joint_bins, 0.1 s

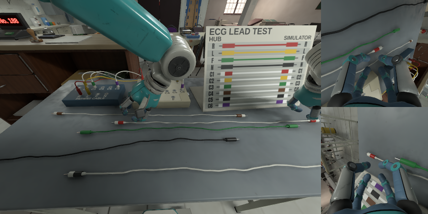R joints 82 68 -124 104 57 -68 16, 402 -516 906, 8 -59 -80, 62 66 -43, 30, tips 0 -21 123, 21 0 123, 0 21 124, -21 0 123. L joints 88 4 -107 72 85 -92 30, 417 79 906, 10 59 -80, -58 69 43, 30, tips 0 21 123, 21 0 123, 0 -22 124, -21 0 123. Torso joints 549. Base. Head -2 41. Camera 160 -4 1150, 75 -3 -66, -4 -100 0

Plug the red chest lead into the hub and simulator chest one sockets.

128 128 128 128 128 128 128 60 128 128 128 128 128 128 128 128 128 128 128 128 128 128 128 128 128 128 128 60 128 128 128 128 128 128 128 128 128 128 128 128 128 128 128 128 128 128
